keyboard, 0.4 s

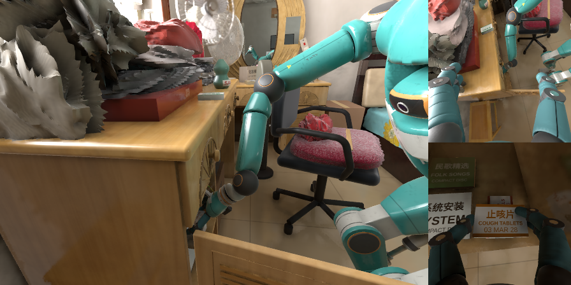R -84 478 533, -68 70 21, 23 -7 97, 77, tips 0 -51 146, 12 34 146, -12 53 146. L 3 -101 250, 5 65 76, 90 30 -32, 126, tips 0 75 145, 12 -74 147, -12 -74 147. Camera 904, -1 37 93, 100 4 0

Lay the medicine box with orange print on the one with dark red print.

R> a16 f3 w5 x15
